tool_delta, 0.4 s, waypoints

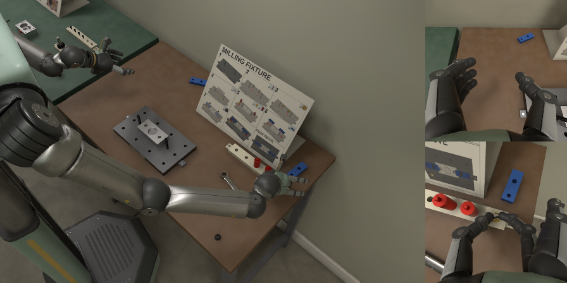R 233 1114 654, 32 77 56, 91 -8 -42, 7, tips 0 -14 145, 23 91 138, 0 11 147, -23 91 138. L -352 987 1099, 55 64 54, 67 4 -74, 72, tips 0 45 145, 23 -44 147, 0 -44 147, -23 -44 147. Base. Camera 1158, 0 81 59, 100 0 0

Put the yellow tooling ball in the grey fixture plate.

R525500466496500500493t500504498i500500499m500494498r500500500 L500500500500500500501t500500500i500500500m500500500r500500500 B500500500
